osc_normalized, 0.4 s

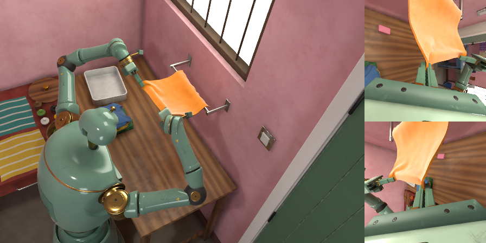R 473 -11 431, 32 67 -67, 25 -74 -63, 3. L 483 230 426, 26 -68 -69, -31 -73 61, 3. Base. Camera -169 -821 1672, 43 47 -77, 82 -56 12

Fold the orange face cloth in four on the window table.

[-0.181, -0.135, -0.017, -0.050, 0.278, 0.036, 1.00, -0.230, -0.130, -0.021, 0.060, 0.275, 0.076, 1.00, 0.000, 0.000, 0.000]
